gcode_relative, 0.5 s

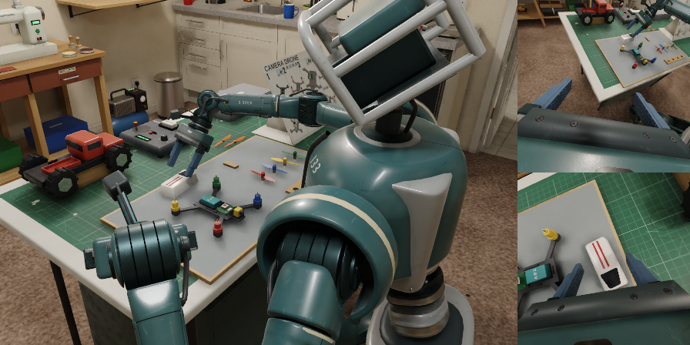R 626 -235 74, 18 55 -81, 95 -31 0, 77. L 303 282 268, 59 -56 -58, -69 -72 -1, 110. Base. Camera -73 654 674, 39 -78 -48, -89 -45 1

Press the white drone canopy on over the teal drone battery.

T1 G91 G1 X4.6 Y-2.9 Z-3.1 A0.1 B0.4 C12.9 S76.7
